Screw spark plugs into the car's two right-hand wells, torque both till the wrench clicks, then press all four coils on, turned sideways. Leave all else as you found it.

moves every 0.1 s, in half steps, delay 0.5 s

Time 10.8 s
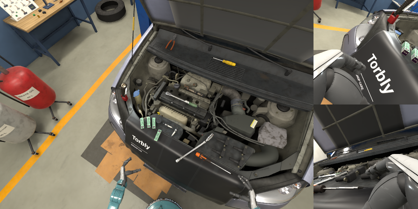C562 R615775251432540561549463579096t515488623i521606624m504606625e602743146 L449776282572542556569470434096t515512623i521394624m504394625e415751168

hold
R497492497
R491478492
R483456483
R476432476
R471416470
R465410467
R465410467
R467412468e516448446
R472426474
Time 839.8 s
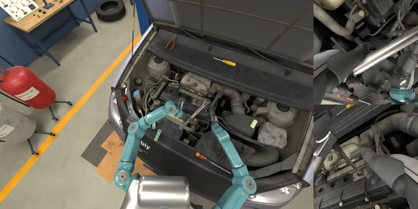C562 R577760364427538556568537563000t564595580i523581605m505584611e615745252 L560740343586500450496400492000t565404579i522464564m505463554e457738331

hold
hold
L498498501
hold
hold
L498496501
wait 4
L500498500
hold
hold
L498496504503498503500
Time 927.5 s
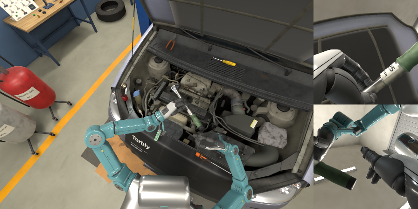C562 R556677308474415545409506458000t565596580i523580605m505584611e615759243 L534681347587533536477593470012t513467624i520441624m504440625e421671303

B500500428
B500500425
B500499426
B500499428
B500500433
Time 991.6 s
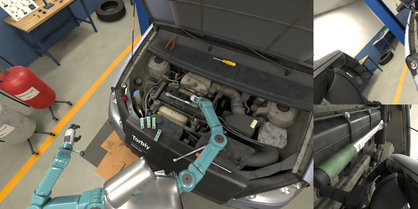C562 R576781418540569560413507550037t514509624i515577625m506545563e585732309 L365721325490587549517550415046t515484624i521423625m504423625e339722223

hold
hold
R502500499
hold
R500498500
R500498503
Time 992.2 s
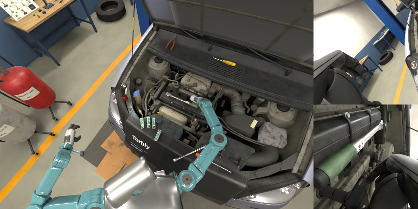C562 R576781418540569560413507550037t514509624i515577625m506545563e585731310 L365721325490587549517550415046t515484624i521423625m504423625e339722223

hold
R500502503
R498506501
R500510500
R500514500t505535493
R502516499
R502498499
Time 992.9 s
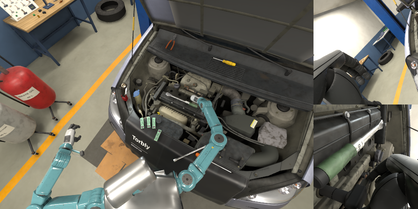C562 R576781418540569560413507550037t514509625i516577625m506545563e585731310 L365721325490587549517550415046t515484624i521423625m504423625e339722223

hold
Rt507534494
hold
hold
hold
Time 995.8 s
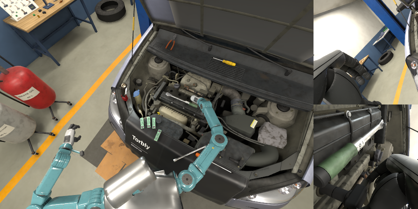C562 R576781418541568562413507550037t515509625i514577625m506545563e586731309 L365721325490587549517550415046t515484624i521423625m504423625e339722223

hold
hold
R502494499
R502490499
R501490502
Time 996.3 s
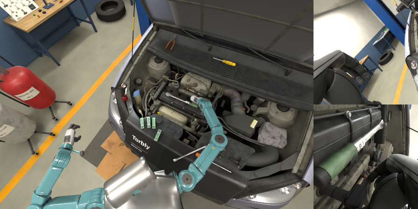C562 R576781418540568562413506550036t515509625i515577625m506545563e586731309 L365721325490587549517550415046t515484624i521423625m504423625e339722223

R501494504
hold
hold
hold
hold
hold
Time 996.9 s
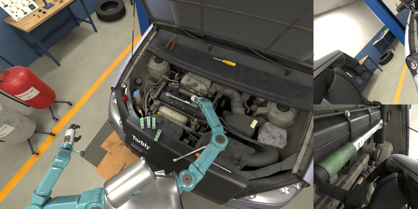C562 R577780418541568562414507550037t516509625i515577625m506545563e586731309 L365721325490587549517550415046t515484624i521423625m504423625e339722223

hold
R499498498
R499500498
R499506498
R500510500
R500512500t500534493i504469492
R500512500
R500514500
R502518499
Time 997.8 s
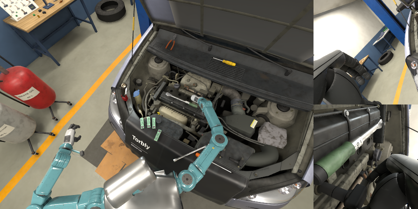C562 R577779418540568562413506550037t516509625i515577625m506545563e586731309 L365721325490587549517550415046t515484624i521423625m504423625e339722223

R502520499
R502500499t507534494
hold
hold
R502502499
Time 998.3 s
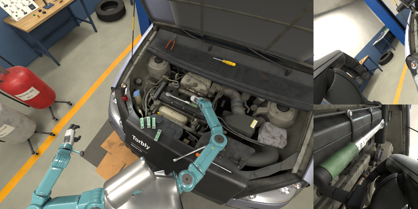C562 R576781419540567562413506550036t511509624i515577625m506545563e585732309 L365721325490587549517550415046t515484624i521423625m504423625e339722223

hold
hold
R502500499
R502498499t506534493
R501498502
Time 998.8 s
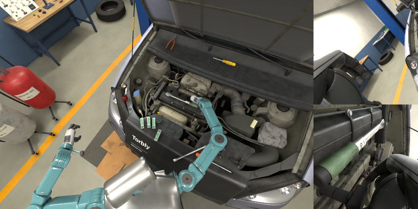C562 R576781419541567562413507550036t512510624i515577625m506545563e585732309 L365721325490587549517550415046t515484624i521423625m504423625e339722223

R500498503
R498500504
R498500504
R498500504
R498500504
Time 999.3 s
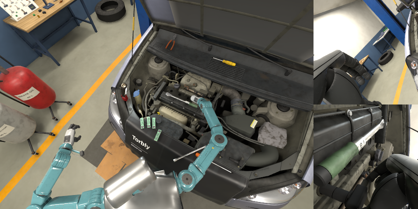C562 R577781418541567562413507550036t514509624i515577625m506545563e585732309 L365721325490587549517550415046t515484624i521423625m504423625e339722223

R500500503
hold
hold
hold
hold
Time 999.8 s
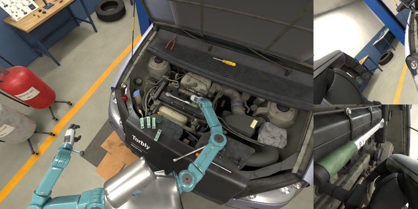C562 R576781419541568562413507550036t515509624i515577625m506545563e585732310 L365721325490587549517550415046t515484624i521423625m504423625e339722223

R500496500
R501494502
R502494506
R504496507
hold
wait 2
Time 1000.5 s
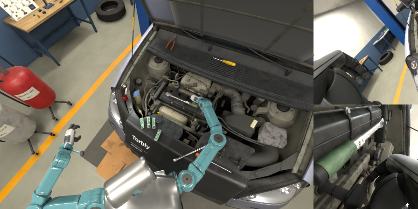C562 R576781420541568561413507550036t516509624i515577625m506545563e584732310 L365721325490587549517550415046t515484624i521423625m504423625e339722223

hold
Rt500534493
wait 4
R502498499
hold
R500500500
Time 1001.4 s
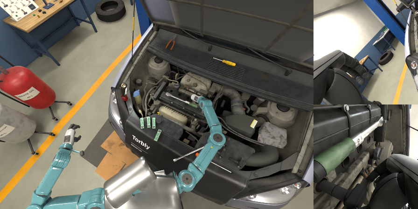C562 R577780421540568562413507550036t516509624i515577625m506545563e583733311 L365721325490587549517550415046t515484624i521423625m504423625e339722223

R500506500
R500508500
R500508500
R500508500
R500508500
R500508500
R500508500
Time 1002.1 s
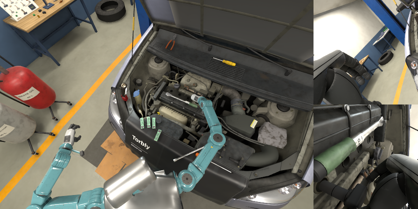C562 R577781421540568562413507550036t516509624i515577625m506545563e583733311 L365721325490587549517550415046t515484624i521423625m504423625e339722223

R502510499t499534493
R502510499
R500506500
hold
hold
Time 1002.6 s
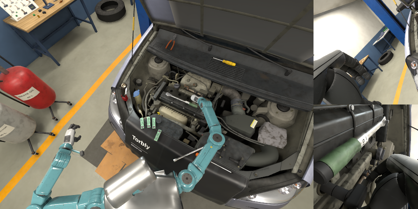C562 R577783421540568562413506550036t516509624i515577625m506545563e583734311 L365721325490587549517550415046t515484624i521423625m504423625e339722223

hold
hold
hold
R497498497496500501500
R498498494493500504500
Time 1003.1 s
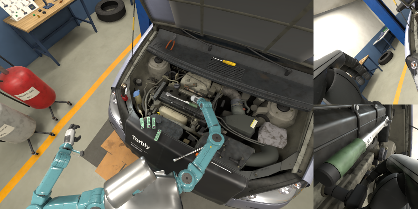C562 R577785421540568562413507550036t515509624i515577625m506545563e583735311 L365721325490587549517550415046t515484624i521423625m504423625e339722223

R496498493490500506500
R496498493490500506500
R495496491487500506500
R495498491488500505500
R496498493
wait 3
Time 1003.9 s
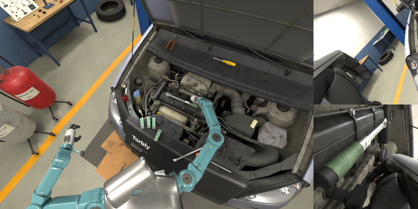C562 R577785419538573557413506549036t514510624i515577625m506545563e582734312 L365721325490587549517550415046t515484624i521423625m504423625e339722223

hold
hold
Rt503533493
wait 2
R500500497500500500500
R499502496
R499506496502500499500
R499510496
R499512496500500497500
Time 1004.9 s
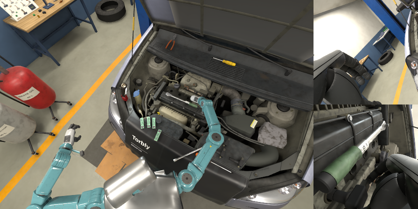C562 R576785418536576554413507549036t514509624i514577625m506545563e582734312 L365721325490587549517550415046t515484624i521423625m504423625e339722223

R500512497
R500512497
R500512497500502500500
R500510497
R500508497
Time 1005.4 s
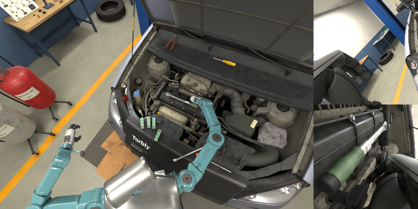C562 R575786418536575555413506549037t514509624i514577625m506545563e582734312 L365721325490587549517550415046t515484624i521423625m504423625e339722223

R500508497t505534493
hold
hold
hold
hold
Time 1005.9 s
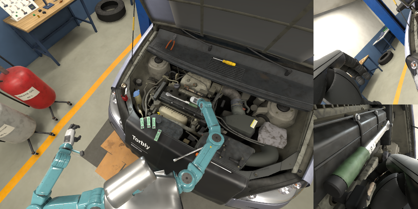C562 R575788418537574556413506549036t512509624i514577625m506545563e582735312 L365721325490587549517550415046t515484624i521423625m504423625e339722223

hold
R500508497
R500510497t507534494
R500512497
R502516499
R502518499
R500514500497500500500
R500516497
R500518497
R500518497
R500518497496500498500
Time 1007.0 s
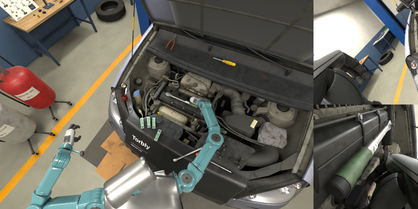C562 R576790418537574556413507549037t514509624i514577625m506545563e582736312 L365722325490587549517550415046t515484624i521423625m504423625e339722223

hold
R503514497497500500500
hold
hold
R502514496
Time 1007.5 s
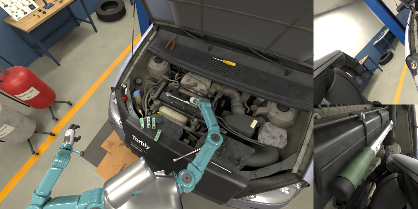C562 R575791418538574556413507549037t513509624i514577625m506545563e581737312 L365721325490587549517550415046t515484624i521423625m504423625e339722223

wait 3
R503516497t508534494i505469492
R503518497
R503520497
R502522496
R503526495496500498500
R505528496
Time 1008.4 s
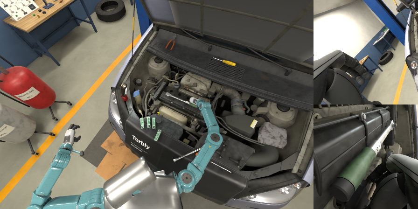C562 R575791418538574556413507549037t512509624i514577625m506545563e581737312 L365721325491587549517550415046t515484624i521423625m504423625e339722223

R505530496
R505530496t510534493
hold
R503524495
R503524495
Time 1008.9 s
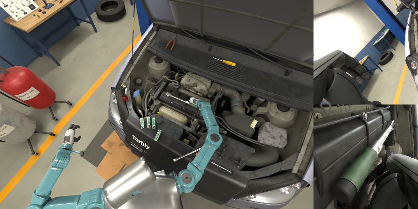C562 R575792418538573556413508549037t512509624i515577625m506545563e581738313 L365721325491586549517550415046t515484624i521423625m504423625e339722223

hold
hold
hold
hold
hold
